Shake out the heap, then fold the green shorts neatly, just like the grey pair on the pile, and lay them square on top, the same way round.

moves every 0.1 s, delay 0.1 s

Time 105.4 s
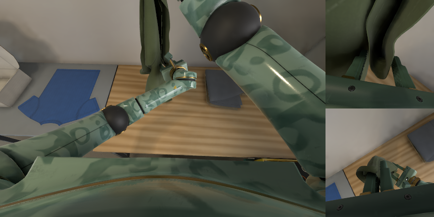C561 R498529370524578557592500461005e529530303 L505608375469538587590484539047e462586287

hold
hold
hold
hold
hold
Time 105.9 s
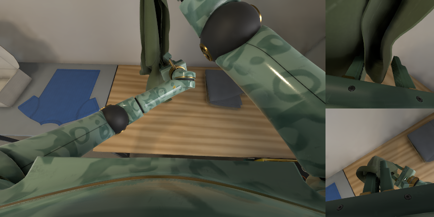C561 R498529370524578557592500461005e529530303 L504608376469538587591484539047e461586288

hold
hold
hold
hold
hold
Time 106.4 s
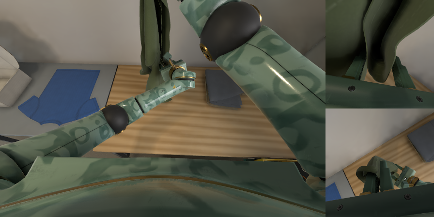C561 R498529370524578557592500461005e529530303 L505609376469538587591484539047e461586288

hold
hold
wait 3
L498497500
L496495500
L495494500
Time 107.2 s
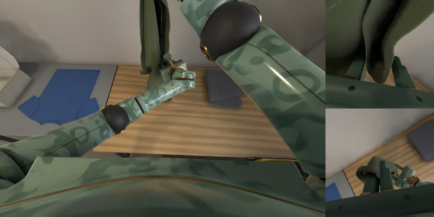C561 R498529370524578557592500461005e529530303 L504608376469538587591484539047e461586288

L496494500
L497496500
hold
hold
L500499499501500500486
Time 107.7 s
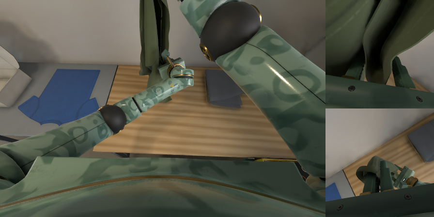C561 R498529370524578557592500461005e529530303 L503606377469538587591484539047e460587288

hold
hold
hold
L500499500500500500488
hold
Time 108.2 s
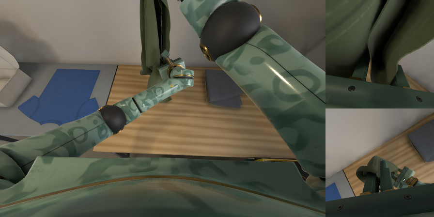C561 R498529370524578557592500461005e529530303 L503606377469537587591484539033e459587288

hold
hold
L500499499500500500490
hold
L500500499
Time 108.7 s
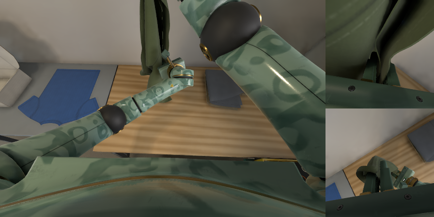C561 R498529370524578557592500461005e529530303 L503606377469537587591484539011e460587288

hold
L500500499500500500494
L500499499500500500494
hold
hold
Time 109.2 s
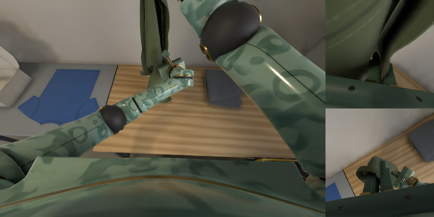C561 R498529370524578557592500461005e529530303 L503606377469538587591484539004e460587288

hold
hold
hold
hold
hold
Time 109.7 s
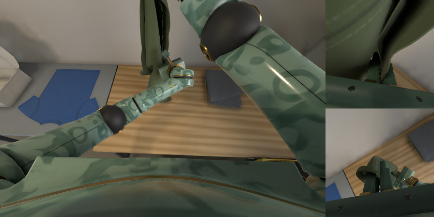C561 R498529370524578557592500461005e529530303 L503606377469538587591484539004e459587288

hold
hold
hold
hold
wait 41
R501499499501500501500 L500497495499502501500
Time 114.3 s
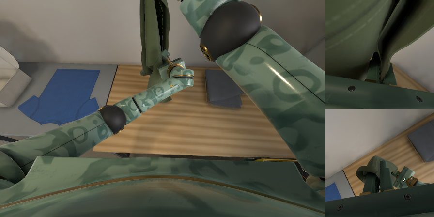C561 R498529370524578557592500461005e529530303 L503606377469538587591484539004e459587288

R502499499 L500495489498505502500
R502499499502499502500 L500494485498506503500
R502499499503499502500 L500492485498506503500
R503500500503500502500 L499492484498507503500
R504500500503500502500 L498491484498508503500e483507497
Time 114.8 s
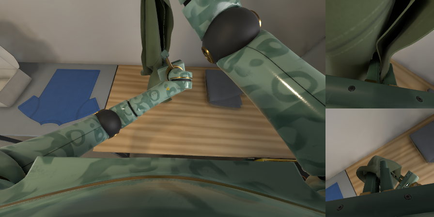C561 R498529370521577560592504462005e531534304 L503603371476539589594489531004e453592285

R504500500503499502500 L497491482497508504500e482506497
R504500500503499502500 L497489482497508504500
R505500500503499503500 L497488482497509504500
R505500499503499503500 L496488483497509504500
R506501499504499503500 L495487484497509505500
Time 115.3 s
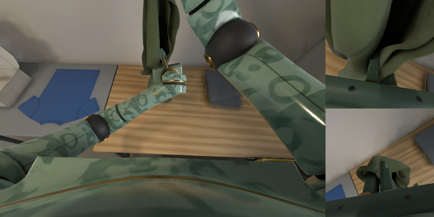C561 R501530370518575564592509463005e534538305 L501599362486543589598496517004e445594283

R506500500504499503500 L494486484496510505500
R507500500504500503500 L494485485496510505500
R507501500504499503500e509511501 L493484486496510505500e484498502
R507502500504499503500 L493484489497510506500e484496505
R507502500503499504500 L491482491497511508500
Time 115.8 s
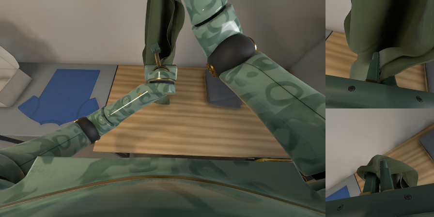C561 R504531371513571569592517466005e538545305 L498591354499548588600505499004e437595282

R507502499503499505500 L488481492498511510500
R508501498503498506500 L486479492499511512500
R509502498503498507500 L483478492500510514500
R510503498503499507500 L480477493500511514500
R510503498502499507500 L478476494499511514500e481488508
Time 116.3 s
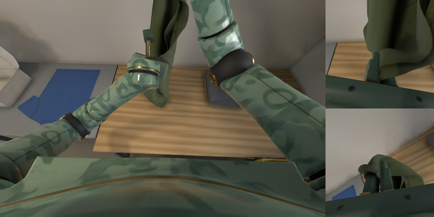C561 R509532370503567574591529470005e541555304 L490580349507551586593527477004e427591286

R510503498502498507500 L476475495499511514500
R510503497503498507500 L476475495500510514500
R510503497503499507500 L477476496500511514500
R510502497503499507500e497516493 L478477497500511514500
R510503497502498507500e496516492 L478477498500510514500
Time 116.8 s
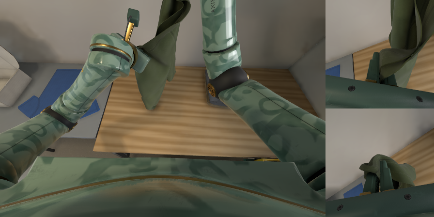C561 R514534369492564577587542474005e542564301 L478567347511554584576549458004e417584290

R510503497502498506500 L480478499500510514500
R511502497502499506500 L483479501500510514500
R510502497501499506500 L484480504501509513500
R510502497501498505500 L484481507502508512500
R509502497501498505500 L485482510502508512500
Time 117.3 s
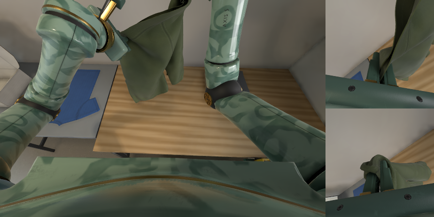C561 R520536368483560578582552478005e542570298 L468556348512556582553566447004e408574294

R509501497500498505500 L486482512502508512500
R508501497500498505500 L487483513502507511500
R509502497501498505500 L487483514502507511500
R508501497501498505500 L489484515502507510500
R508500497500498504500e505505499 L489485516502507510500
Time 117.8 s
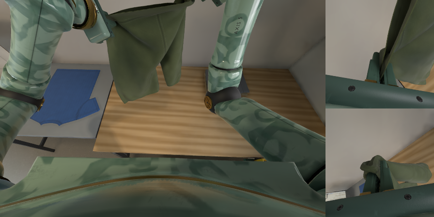C561 R524537367475557578579559482005e543573296 L461549354512556582532576444004e404567295

R507501497500498504500e506504499 L490487516501507510500
R507501498501499504500 L491487516501506509500
R507500498501499503500 L492488515502506508500
R506500497500499503500 L492489514502505507500
R506500497500499503500 L493490514501505507500
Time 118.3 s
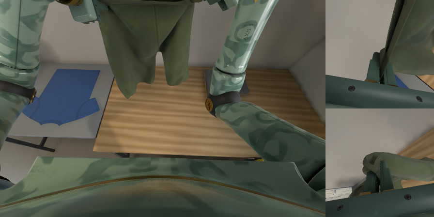C561 R527538366468555578575565485005e544575295 L456542363512556582511581443004e402562297

R505500498500499503500 L494491512501504506500
R504500499 L497494507501503504500
R502500499 L498497501501501501500
L499499499
hold
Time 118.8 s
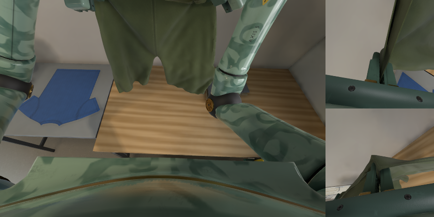C561 R529539365465553577572568486005e544576295 L454539369512556582501583444004e402559299

hold
hold
hold
hold
hold
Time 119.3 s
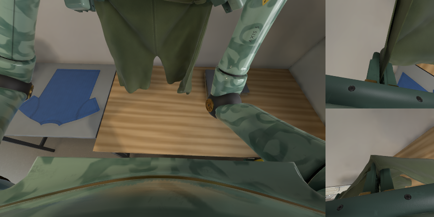C561 R529539365465553577572568486005e544576295 L454539369512556582501583444004e402559299

hold
hold
hold
hold
hold
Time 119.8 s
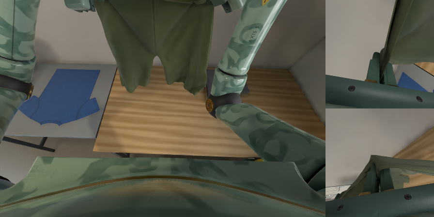C561 R529539365465553577572568486005e544576295 L454539369512556582501583444004e403559299

hold
hold
hold
hold
hold
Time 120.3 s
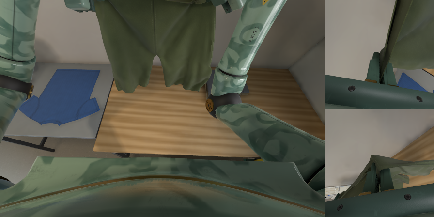C561 R529539365465553577572568486005e544576295 L454539369512556582501583444004e403559299

hold
hold
hold
hold
hold
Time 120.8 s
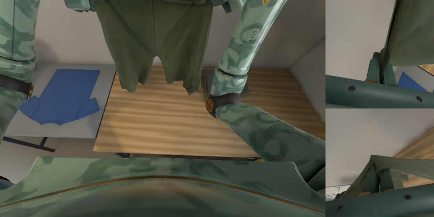C561 R529539365465553577572568486005e544576295 L454539369512556582501583444004e403559299

hold
hold
hold
hold
hold
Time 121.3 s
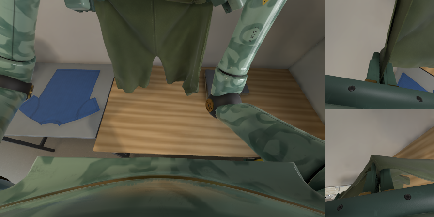C561 R529539365465553577572568486005e544576295 L454539369512556582501583444004e403559299

hold
hold
hold
hold
hold
